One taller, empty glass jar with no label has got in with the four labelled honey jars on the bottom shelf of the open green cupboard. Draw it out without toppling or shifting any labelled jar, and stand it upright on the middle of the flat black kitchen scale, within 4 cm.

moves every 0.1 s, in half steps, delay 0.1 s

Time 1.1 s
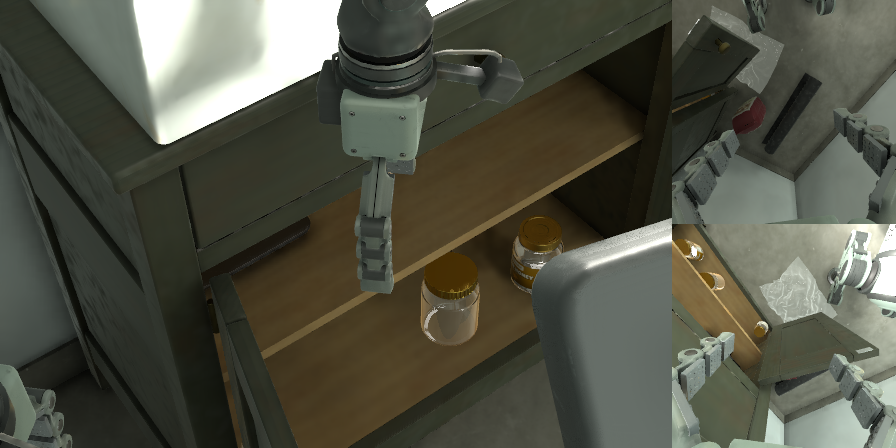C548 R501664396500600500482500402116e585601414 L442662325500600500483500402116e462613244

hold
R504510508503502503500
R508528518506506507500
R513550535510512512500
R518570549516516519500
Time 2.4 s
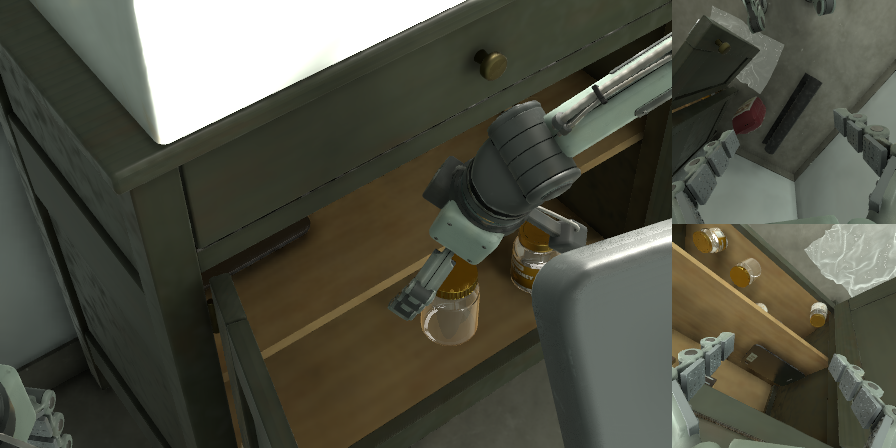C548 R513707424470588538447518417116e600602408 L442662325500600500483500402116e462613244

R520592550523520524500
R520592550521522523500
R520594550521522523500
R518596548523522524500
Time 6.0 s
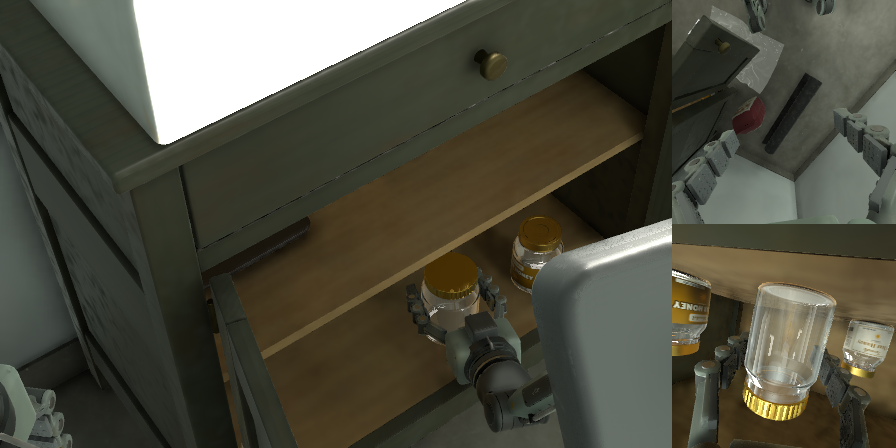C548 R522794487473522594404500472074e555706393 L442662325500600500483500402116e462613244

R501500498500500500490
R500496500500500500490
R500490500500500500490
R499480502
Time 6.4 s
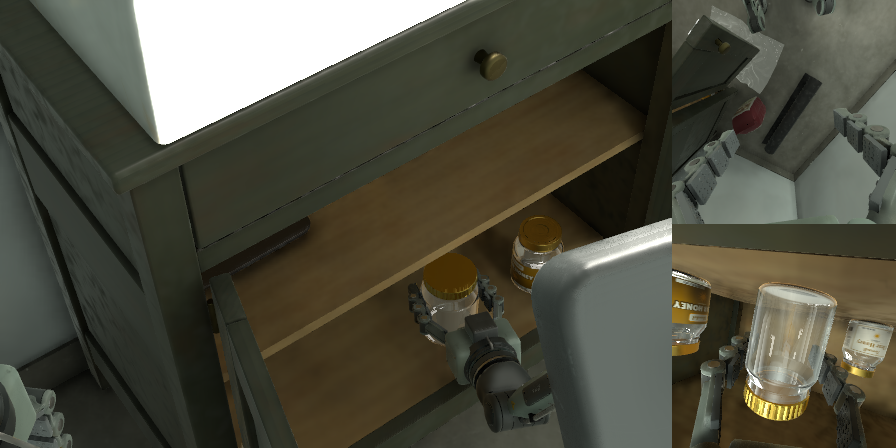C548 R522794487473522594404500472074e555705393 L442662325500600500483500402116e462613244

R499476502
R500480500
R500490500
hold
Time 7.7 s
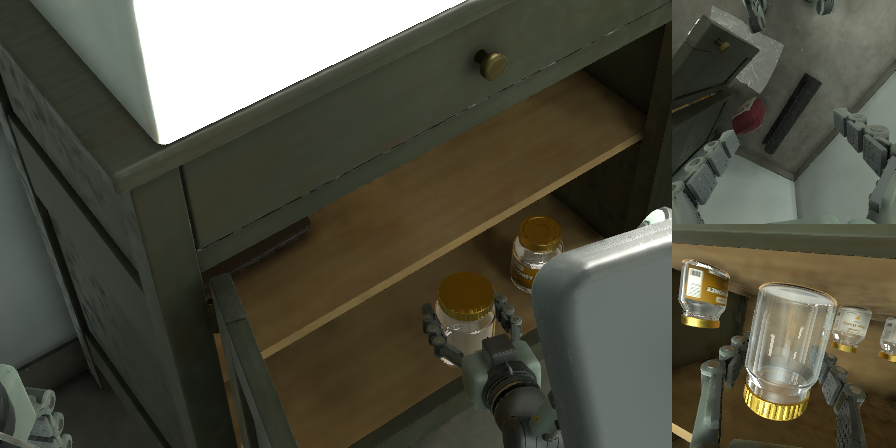C548 R526786469473523594404500472074e566691407 L442662325500600500483500402116e462613244

R496440415502490501500
R480426428502486501500
R465414446502484501500e507438533
R454410457502482501500e501432532
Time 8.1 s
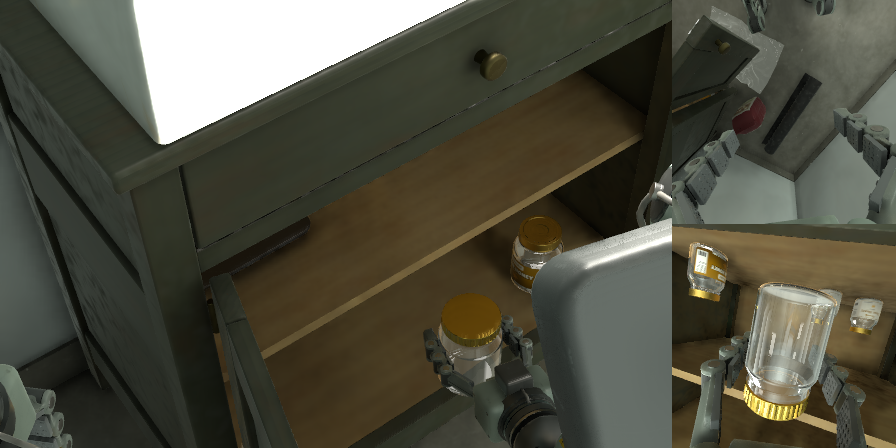C548 R524772451465523591407500464074e571681414 L442662325500600500483500402116e462613244

R448406463502480501500
R449406466502478501500
R449406466501478503500
R447406465501480503500
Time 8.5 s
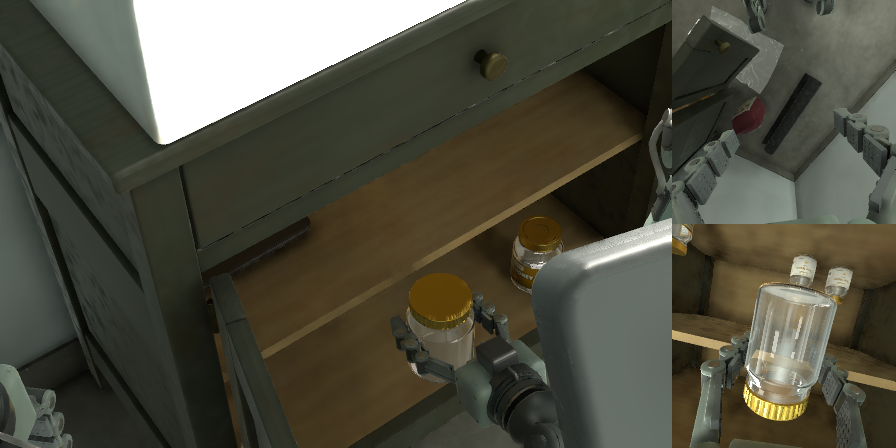C548 R513751443452523585413500451074e573665420 L442662325500600500483500402116e462613244

R447406465502480501500
R449406466502480501500
R449406466501480503500
R445410469501480503500
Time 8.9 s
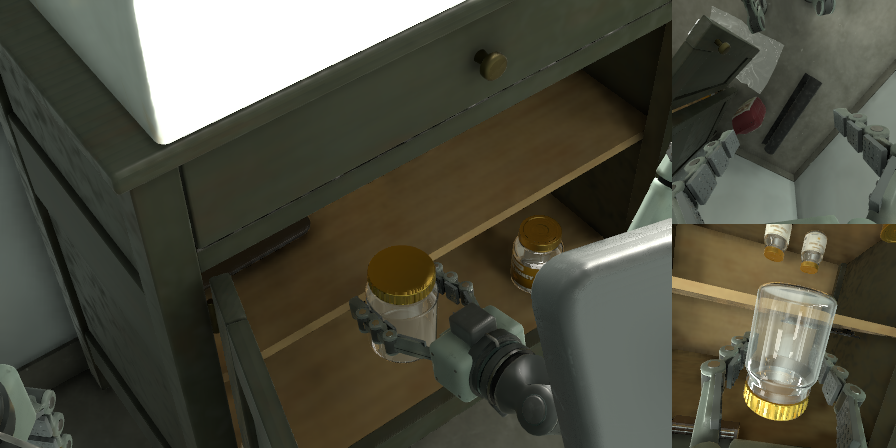C548 R500728435439523576422500437074e576647423 L442662325500600500483500402116e462613244

R433422485502480501500
R423438507502484501500
R416468535500490500500
R416498558500496500500
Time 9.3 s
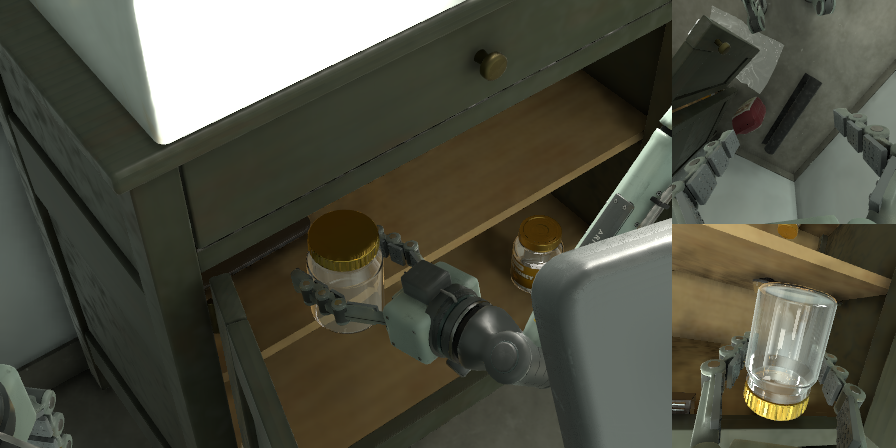C548 R486715434431522569430500429074e578640424 L442662325500600500483500402116e462613244

R417514567
R418518570
R423518569
R429518565
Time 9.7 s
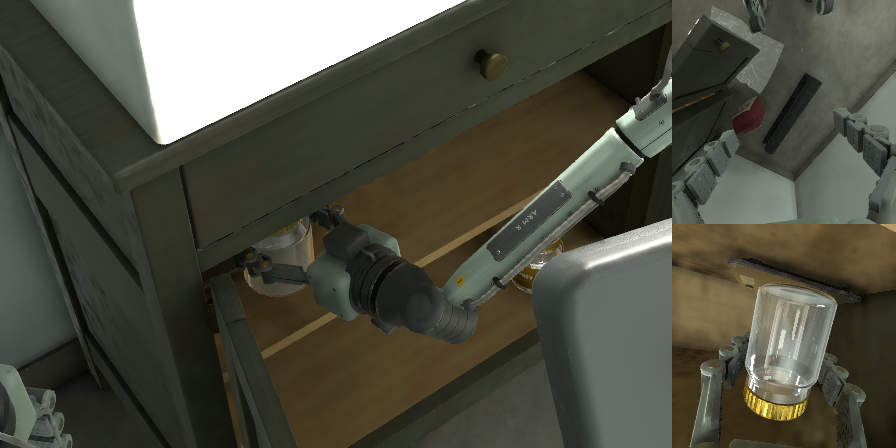C548 R466719451430522568430500428074e572650424 L442662325500600500483500402116e462613244

R438514558
R448512549
R451510546e470526495
R453510544e468522494
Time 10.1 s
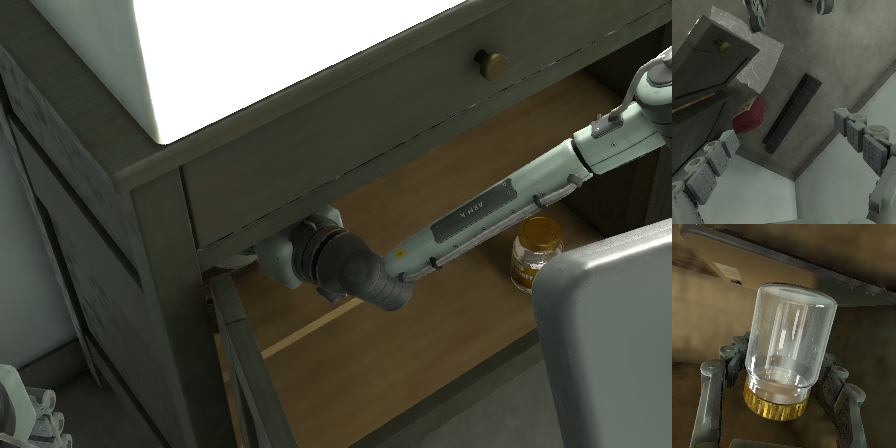C548 R453721463430522568431500428074e565658422 L442662325500600500483500402116e462613244

R459506540
R469506531
R483504517
hold
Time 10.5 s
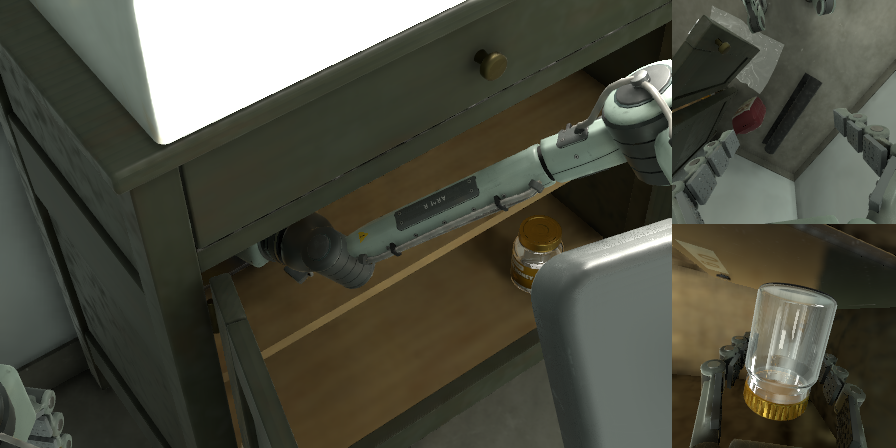C548 R446722470430522568431500428074e560662421 L442662325500600500483500402116e462613244

hold
hold
R500502500
R500506500
R500510500
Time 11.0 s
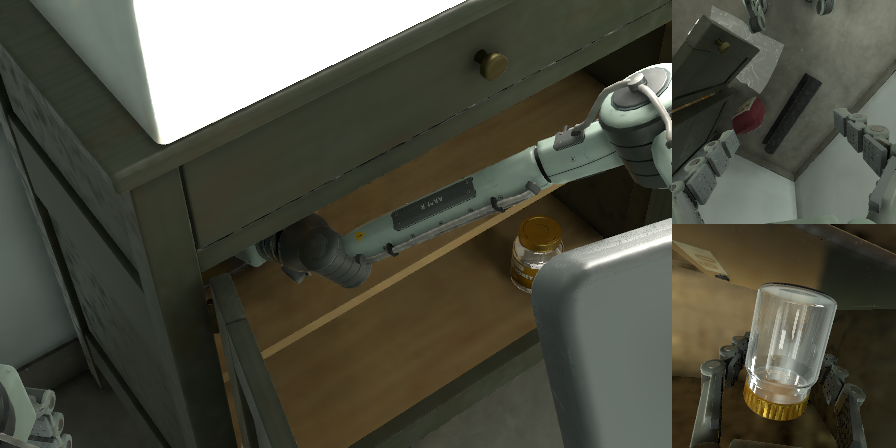C548 R446723470430522568430500428074e560662421 L442662325500600500483500402116e462613244

R500512500
R500512500
R500510500
R500514500
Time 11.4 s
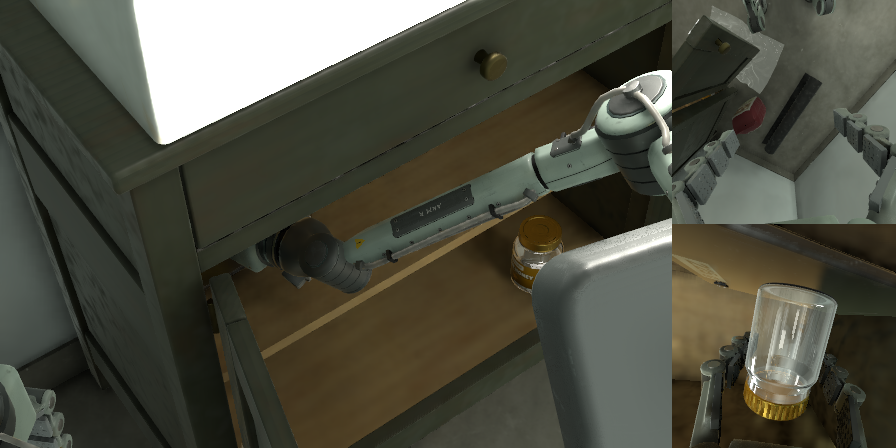C548 R446725470430522568430500428074e559664421 L442662325500600500483500402116e462613244

R500500500
hold
hold
hold
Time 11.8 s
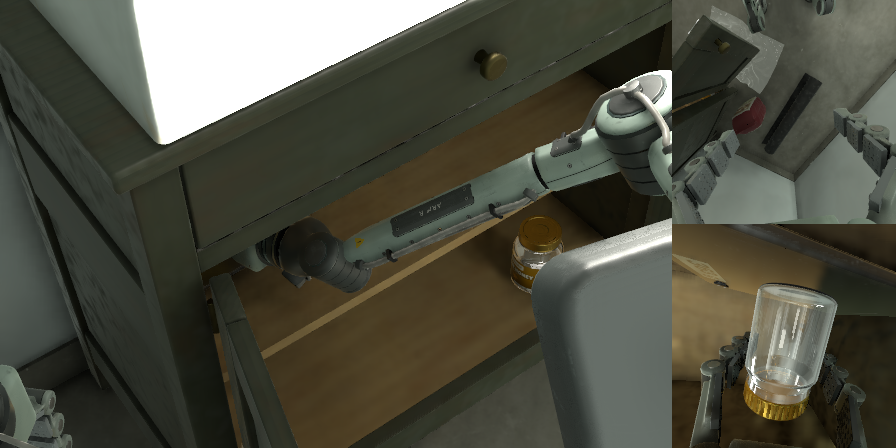C548 R446725470430522568430500428074e559664421 L442662325500600500483500402116e462614244

hold
hold
R501502498500500500526
hold
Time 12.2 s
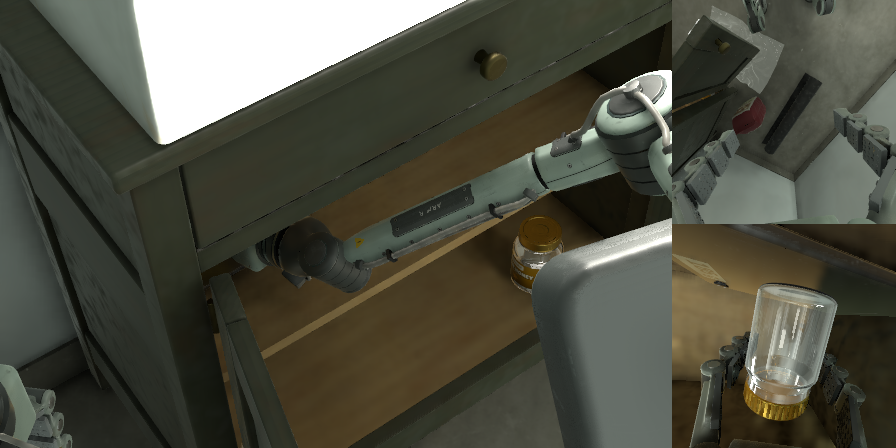C548 R446725470430522568430500428074e559664421 L442662325500600500483500402116e462613244

hold
hold
hold
hold
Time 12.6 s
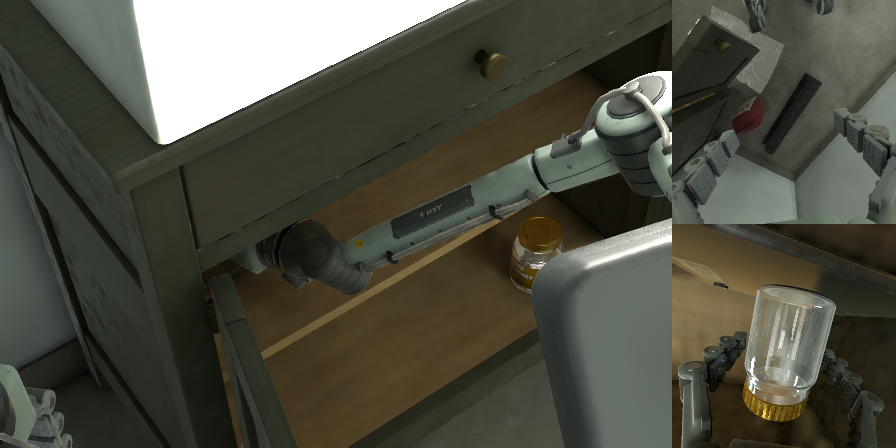C548 R446725470430522568430500428100e559664421 L442662325500600500483500402116e462613244

R503498499500500500512
R516498485
R533496470
R546494457
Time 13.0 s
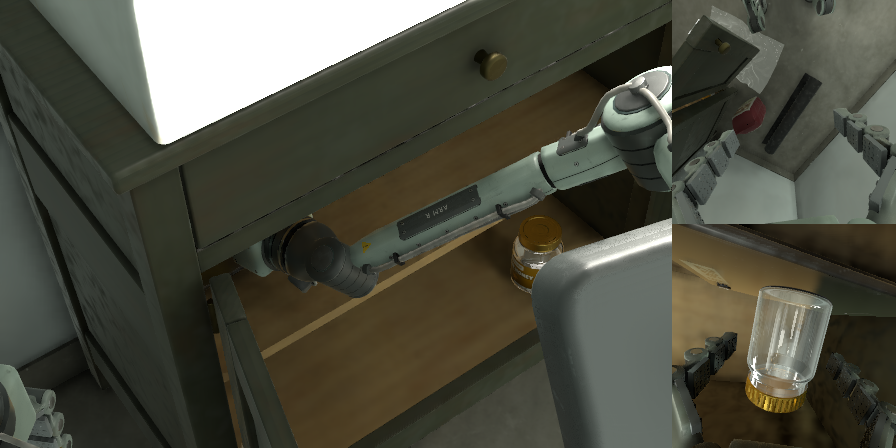C548 R448725467430522568430500428112e560663421 L442662325500600500483500402116e462613244

R558494449
R566494439
R570492434
R573490431
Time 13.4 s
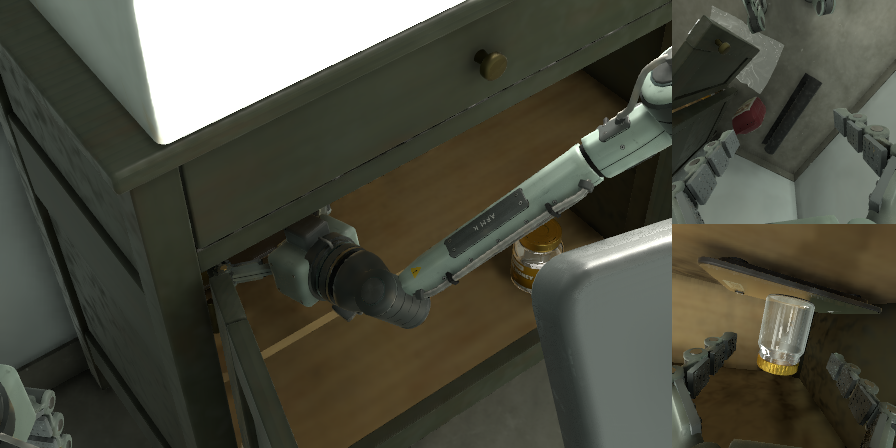C548 R462723455430522568430500428112e568656423 L442662325500600500483500402116e462613244

R570490434
R556494448
R539496465
R519498484
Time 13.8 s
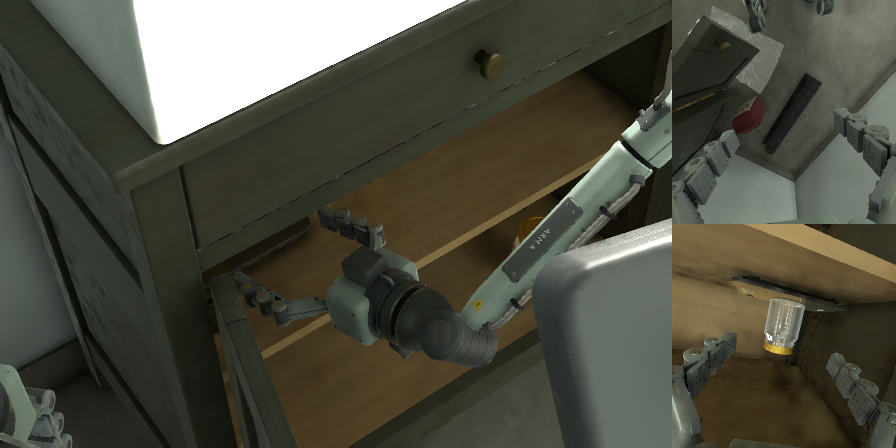C548 R475721442430522568430500428112e574648424 L442662325500600500483500402116e462613244

R504500495500500500500
hold
R500500500
hold
